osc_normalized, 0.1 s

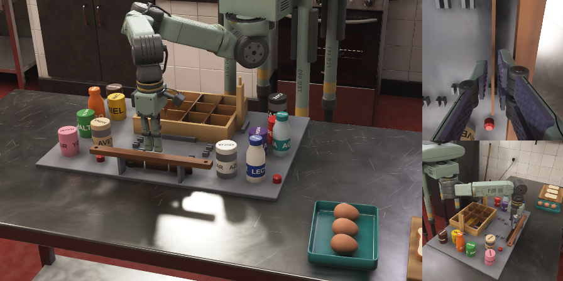R 791 56 970, 0 0 -100, 97 26 0, 12. Base. Camera 1924 971 1738, -74 -49 -47, -54 84 -3

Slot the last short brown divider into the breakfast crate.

[0.001, 0.002, -0.058, 0.000, 0.000, 0.000, 0.80, 0.000, 0.000, 0.000]
